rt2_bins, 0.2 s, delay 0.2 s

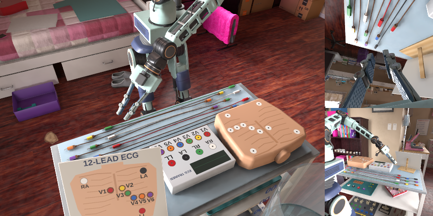R 478 -375 182, 15 -67 -73, 82 50 -29, 23. Base. Camera 1157 -542 860, -65 31 -69, 43 90 0

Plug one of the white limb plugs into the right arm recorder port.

0 119 133 115 125 109 105 213 128 128 128
